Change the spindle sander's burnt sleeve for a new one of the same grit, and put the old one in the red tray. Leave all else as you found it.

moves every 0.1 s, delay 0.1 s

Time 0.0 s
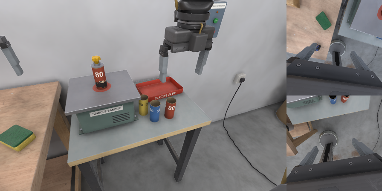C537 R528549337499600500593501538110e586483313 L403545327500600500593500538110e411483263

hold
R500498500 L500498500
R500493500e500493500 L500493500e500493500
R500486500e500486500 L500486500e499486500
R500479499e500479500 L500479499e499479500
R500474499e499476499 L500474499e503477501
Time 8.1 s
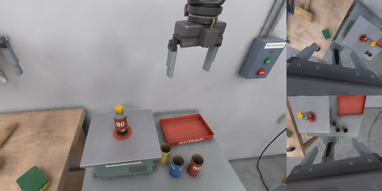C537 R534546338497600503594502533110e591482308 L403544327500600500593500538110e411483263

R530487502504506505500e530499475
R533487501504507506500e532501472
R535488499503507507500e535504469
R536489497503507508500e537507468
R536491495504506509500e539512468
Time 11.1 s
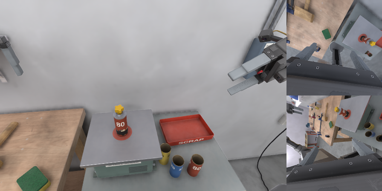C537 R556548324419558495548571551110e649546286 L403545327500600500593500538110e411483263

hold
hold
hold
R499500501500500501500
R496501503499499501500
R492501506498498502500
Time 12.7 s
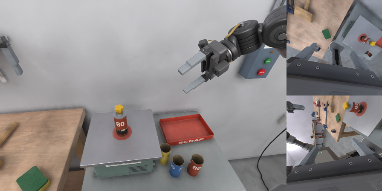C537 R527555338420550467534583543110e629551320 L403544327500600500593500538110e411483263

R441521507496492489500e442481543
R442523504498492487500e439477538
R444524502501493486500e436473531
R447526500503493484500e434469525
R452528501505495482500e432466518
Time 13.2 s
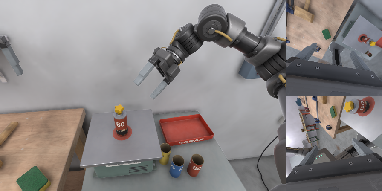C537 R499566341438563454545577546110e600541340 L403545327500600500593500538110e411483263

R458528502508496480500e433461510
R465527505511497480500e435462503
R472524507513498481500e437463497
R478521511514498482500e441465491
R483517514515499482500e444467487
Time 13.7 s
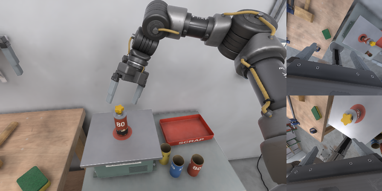C537 R481580343466586462563551559110e567523345 L403545327500600500593500538110e412483263

R488512517515500484500e449470484
R492507518516501485500e455473482
R495504518515501487500e461477481
R497500517514501489500e467480481
R498498516512501491500e473484483
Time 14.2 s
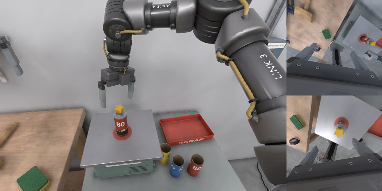C537 R476585352490599486572517567110e542509337 L403545327500600500593500538110e411483263

R499496513510501493500e478488486
R499497510508500495500e484492489
R500498506505500497500
R500499503
hold
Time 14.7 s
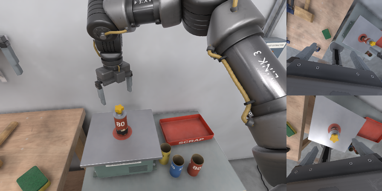C537 R475583357500600500573500568110e532503331 L403544327500600500593500538110e412483263

hold
hold
hold
R500510499500500500460
R500522499500500500460
R500535499500500500460
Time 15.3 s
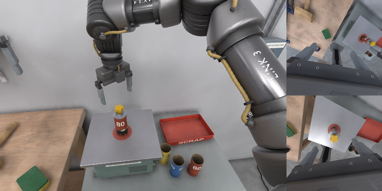C537 R475584357500600500573500568106e532503331 L403544327500600500593500538110e412483263

R500539500500500500464
R501535500
R500526500
R500513499
hold
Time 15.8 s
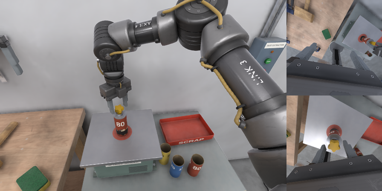C537 R475600357500600500573500568055e532513336 L403544327500600500593500538110e412483263

R500500499
R500500500500500500460
R500500500500500500460
R500500500500500500460
R501500500500500500463
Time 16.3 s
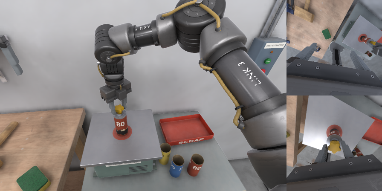C537 R475602357500600500573500568037e532514337 L403544327500600500593500538110e412483263

hold
hold
R501500501500477500500e497491495
R501500500500454500500
R501500500501441500500
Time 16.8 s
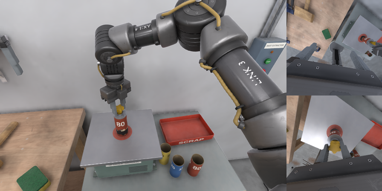C537 R475602357500600500559501580035e532513337 L403544327500600500593500538110e412483263

R501500500501439500500
R501500501500439500500
R501500501501439500500e498495496
R500500501501439500500e499499499
R500500501500440500500e500500500
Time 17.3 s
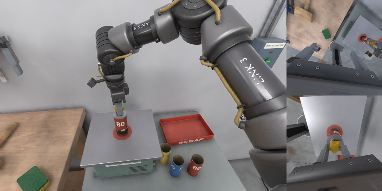C537 R475602357500600500461500592035e531508334 L403544327500600500593500538110e411483263

R500500501500439500500e500498499
R500500500501439500500e500500500
R500500500500439500500
R500500500500439500500e500500500
R500500500500439500500e501502502
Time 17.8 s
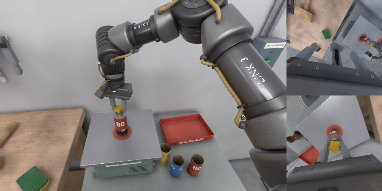C537 R476602357500600500401500513035e530508333 L403544327500600500593500538110e411483263

R500500500500439500500e501502502
R500500500500439500500e500500500
R500500500500439500500e500500500
R500500499500440500500
R500500499500439500500e500500500
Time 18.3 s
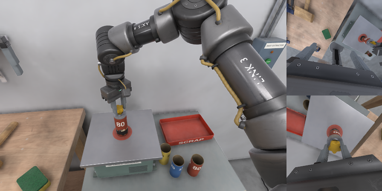C537 R476602357500600500439500421035e531508333 L403545327500600500593500538110e411483263

R500499499500439500500e500501500
R500499499500439500500e500501501
R500498499500439500500e500499500
R500498499500439500500e500499500
R500497499500439500500e500499499
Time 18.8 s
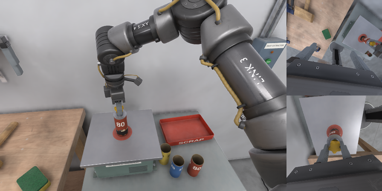C537 R475602357500600500537500407035e530508333 L403545327500600500593500538110e411483263

R501497499500438500500
R501496499500439500500
R501496499500443500500
R501496500500462500500
R501496500500483500500
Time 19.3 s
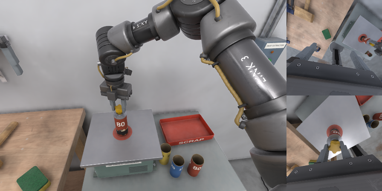C537 R475601357500600500598500480035e530505331 L403545327500600500593500538110e412483263

hold
hold
R501496500500501500516
hold
hold
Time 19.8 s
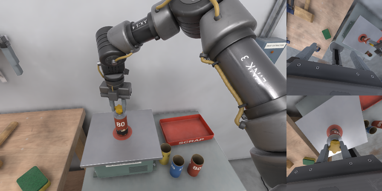C537 R475601357500600500599500488036e529505330 L403545327500600500593500538110e412483263

hold
R501500500500504500500
R500501500500522500500
R500501500500543500500
R500501500500556500500
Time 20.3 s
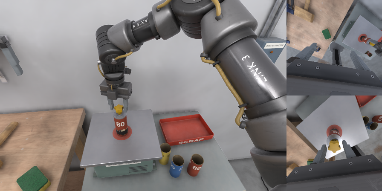C537 R475601357500600500595500470051e529505331 L403544327500600500593500538110e411483263

R501500500500559500500
R501500500500559500500
R501500500500559500500
R500500500500559500500
R500500500500558500500
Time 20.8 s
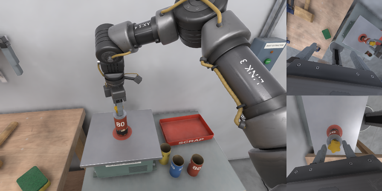C537 R475601357500600500525500403051e532511335 L403544327500600500593500538110e411483263

R500501500500559500500
R500501500500559500500e501507504
R500500499500559500500e500504502
R500500499500559500500e500500500
R500500499500559500500e501500500
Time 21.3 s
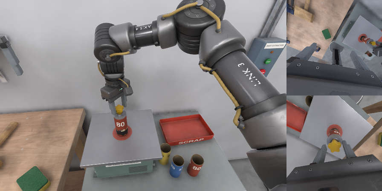C537 R475601357500600500432500427051e532515338 L403545327500600500593500538110e411483263

R501500500500559500500e500498499
R500500500500559500500
R500500500500559500500e501500500
R501500500500559500500e501500500
R501500500500559500500e500497499
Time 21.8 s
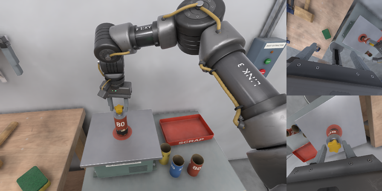C537 R475601357500600500402500519051e533516338 L403544327500600500593500538110e411483263

R500500499500558500500e500500500
R500500500500559500500e500498499
R500501500500560500500
R500500500500560500500e500500500
R501500500500560500500e500500500
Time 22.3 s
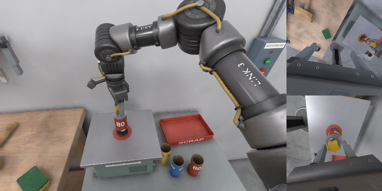C537 R476601357500600500464500593051e533516338 L403544327500600500593500538110e411483263

R501500500500559500500e500498499
R500500499500559500500e501500500
R500500499500559500500e500500500
R500500500500558500500
R501501500500555500500e502505503
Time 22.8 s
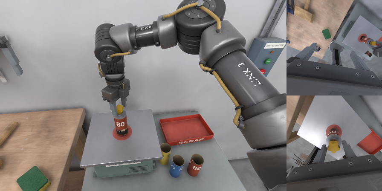C537 R476601357500600500560500580051e533516338 L403544327500600500593500538110e411483263

R501501501500537500500
R500500500500516500500
hold
R500499499500500500460
R500500499500499500460
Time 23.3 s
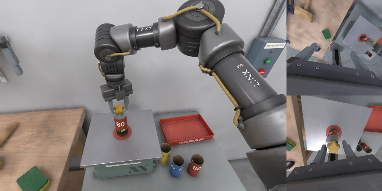C537 R476602357500600500588500548051e533517339 L403545327500600500593500538110e411483263

R500500500500499500460
R501500500500500500460
hold
hold
R501500500500496500500
R500500500500477500500
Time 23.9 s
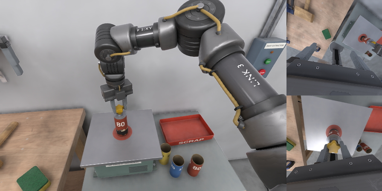C537 R476602357500600500588500548035e534517339 L403545327500600500593500538110e412483263

R500500501500457500500e497490494
R500500501500444500500
R500500501500442500500
R500500500500442500500e496488493
R500500500500441500500
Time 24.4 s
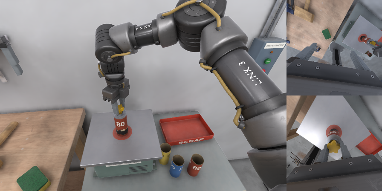C537 R476601357500600500537500593035e532513337 L403544327500600500593500538110e412483263

R500500500500441500500
R500500500500441500500
R500500500500441500500
R501500499500441500500e499498498
R501500499500441500500e500500500
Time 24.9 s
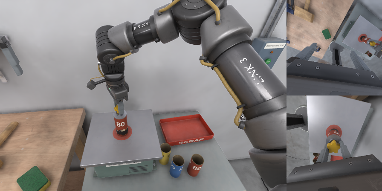C537 R475601357500600500441500581035e530508333 L403545327500600500593500538110e411483263

R501500499500441500500e500501501
R501500499500441500500e500501501
R501500499500442500500
R501500499500441500500e500500500
R502500499500440500500e501500501
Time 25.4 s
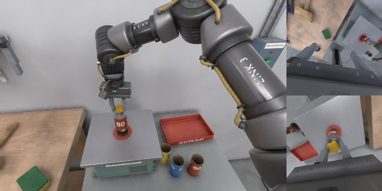C537 R475601357500600500400500494035e530508333 L403544327500600500593500538110e412483263

R502500500500441500500e501501501
R502500500500441500500e501501501
R502500500501441500500
R502500500500441500500e501500500
R502500500500441500500e501500500
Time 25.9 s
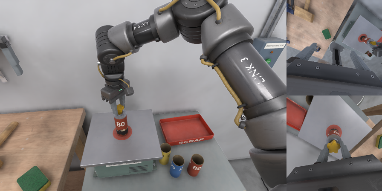C537 R475601357500600500444500417035e531508333 L403545327500600500593500538110e412483263

R502499501500441500500e502501501
R502499501501440500500e502500501
R502498501500441500500
R502498501500441500500e500498499
R502497501501442500500
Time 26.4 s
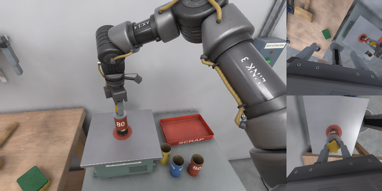C537 R476601356500600499550500413035e531507333 L403544327500600500593500538110e412483263

R501497501500441500500
R501496501500445500500
R501496501500463500500
R501496501500484500500
hold
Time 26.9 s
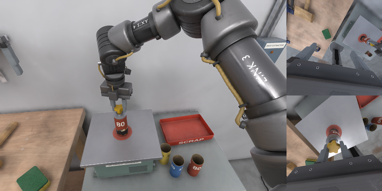C537 R476601357500600500599500485035e529504330 L403544327500600500593500538110e412483263

hold
R501496501500500500516
hold
hold
hold
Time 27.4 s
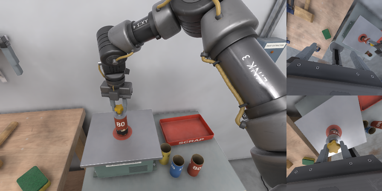C537 R476601357500600500599500488044e529504330 L403544327500600500593500538110e412483263

R500499499500501500500
hold
R499500499500504500500
R499500500500522500500
R500501500500543500500
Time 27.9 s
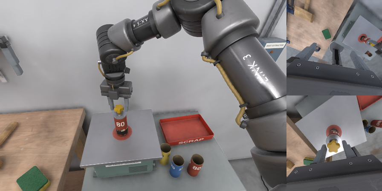C537 R476600357500600500599500483051e529504330 L403544327500600500593500538110e412483263

R501501500500556500500
R501501500500559500500
R500500500500559500500
R499500500500558500500
R499500500501558500500
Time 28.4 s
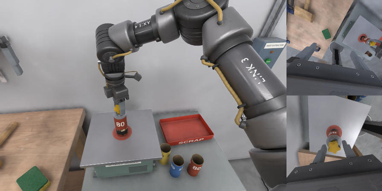C537 R476600357500600500544500410051e531509334 L403544327500600500593500538110e411483263

R500500499500559500500
R500500499500560500500
R500501500500559500500e501508504
R500501500500558500500e500504502
R500500500500558500500e500498499
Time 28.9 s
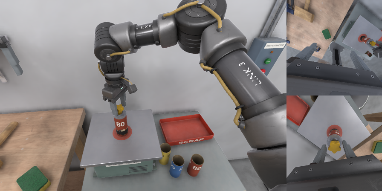C537 R476601357500600500448500415051e533515338 L403544327500600500593500538110e411483263

R500500499500559500500
R500500499500559500500e500498499
R500500500500560500500
R500499500500558500500e499499499
R500501500500558500500e499500500
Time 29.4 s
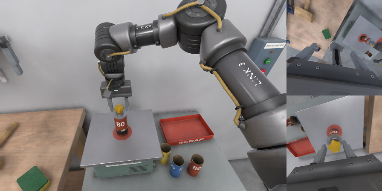C537 R476601357500600500400500499051e533515338 L403544327500600500593500538110e411483263

R500500500500559500500e499498499
R499500499500559500500e499501500
R499500499500560500500e499500500
R500500500500559500500e500501501
R500500500500559500500e500500500
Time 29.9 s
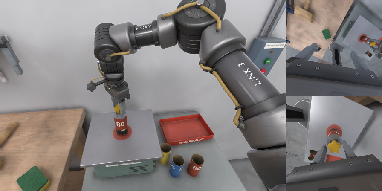C537 R475601357500600500446500584051e533515338 L403544327500600500593500538110e411483263

R500501500500559500500e500499499
R500500500500559500500e499499499
R500500500500559500500e500500500
R500500499500559500500e500502501
R500500499500559500500
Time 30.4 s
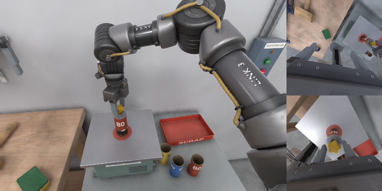C537 R475601357500600500542500591051e532515338 L403544327500600500593500538110e411483263

R500500500500555500500e500502501
R500501501500537500500
R500500500
R500500499500503500500
R500500499500500500460
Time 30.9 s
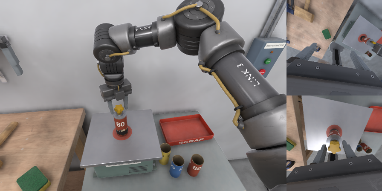C537 R475601357500600500588500548051e532516338 L403545327500600500593500538110e411483263

R500500500500500500460
R501500500500500500460
hold
R501500500500500500462
hold
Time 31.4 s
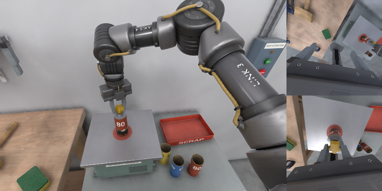C537 R475601357500600500588500548035e533516338 L403545327500600500593500538110e412483263

R501500500500496500500
R502500500500477500500e498493496
R502500500500457500500
R502500500500444500500
R502500500500442500500e498487493
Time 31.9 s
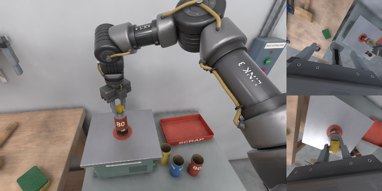C537 R475601357500600500564500577035e533514337 L403544327500600500593500538110e412483263

R502500500500440500500
R502500500500441500500
R502500501500441500500
R502500501500440500500e498493495
R502500501500441500500e500499499
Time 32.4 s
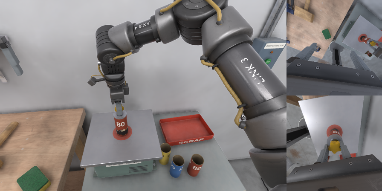C537 R476601357500600500469500595035e531509334 L403545327500600500593500538110e411483263

R502500501500441500500
R502500501500441500500e501500500
R502500501500440500500e500501501
R501500501500441500500e500501501
R501500501500441500500e500501501
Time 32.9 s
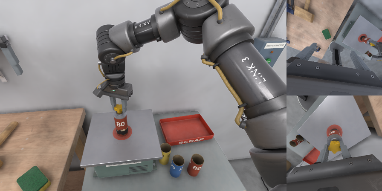C537 R476601357500600500403500524035e531508334 L403544327500600500593500538110e412483263

R501500501500441500500e499500500
R501500501500440500500e499500500
R501500501500440500500e499500500
R500500501500441500500e499500499
R500500501500442500500e499501500
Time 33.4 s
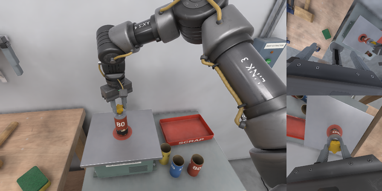C537 R476601357500600500429500430035e531508334 L403545327500600500593500538110e412483263

R500500501500441500500e499500499
R500499500500441500500e499500500
R500499500500441500500e500500500
R500498500500441500500
R500498500500441500500e500498499
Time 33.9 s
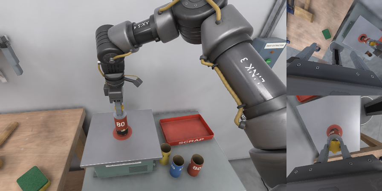C537 R475601357500600500521500402035e531508333 L403544327500600500593500538110e412483263

R501497500500441500500e500499499
R501497500500440500500e501499500
R501496499500441500500
R501496499500445500500
R501496500500463500500
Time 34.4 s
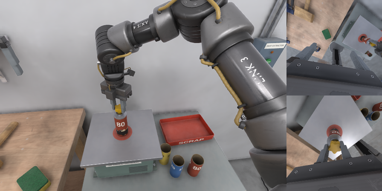C537 R475601357500600500594500465035e530507332 L403545327500600500593500538110e412483263

hold
R501496500500497500500
hold
hold
R501496500500500500516
hold
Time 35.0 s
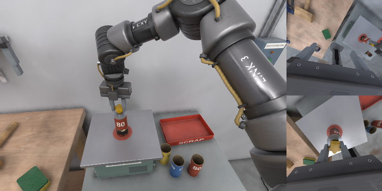C537 R475601357500600500599500488035e529506331 L403545327500600500593500538110e411483263

hold
hold
R500500500500512500500
R500501500500532500500
R500501500500549500500
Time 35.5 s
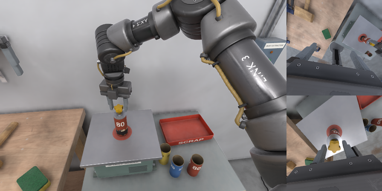C537 R475600357500600500597500477051e529505331 L403545327500600500593500538110e411483263

R500500500500555500500
R500500500500557500500
R500500499500557500500
R500500499500556500500
R500500499500556500500
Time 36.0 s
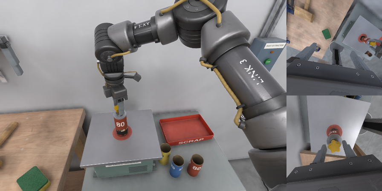C537 R475600357500600500539500408051e531511335 L403545327500600500593500538110e411483263

R500501500500556500500
R500500500500556500500e501506503
R501500500500557500500e500502501
R500500499500557500500e499498499
R500500499500557500500
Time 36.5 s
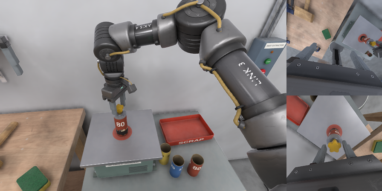C537 R475600357500600500446500416051e533515338 L403545327500600500593500538110e411483263

R500500499500556500500e498499499
R500500500500556500500
R500500500500556500500e499498499
R500501500500556500500e500500500
R501500500500556500500e499497498
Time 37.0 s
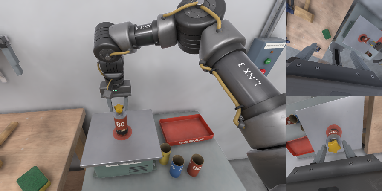C537 R475601357500600500400500496051e533515338 L403545327500600500593500538110e411483263

R500500499500557500500
R500500499500557500500e499500500
R500501500500556500500
R501500500500557500500e499497499
R500500500500556500500
